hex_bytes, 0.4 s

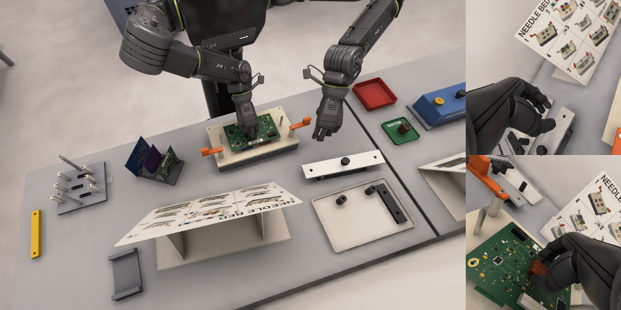R 18 704 464, 0 100 -2, 29 -1 -96, 17, tips 13 23 105, 20 53 106, 6 53 106, -9 36 47, -19 35 42. L 207 603 381, 0 100 0, 22 0 98, 16, tips 13 -25 104, 20 -54 106, 6 -54 105, -8 -34 56, -18 -32 50. Base. Camera 794, -6 89 46, 100 7 0

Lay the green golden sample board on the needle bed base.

8047FC80C800800800BD67E871D8368188A482D80786281A800800800800800800800800800800800800CBE800800800800800800800800800800800800800800800800800800
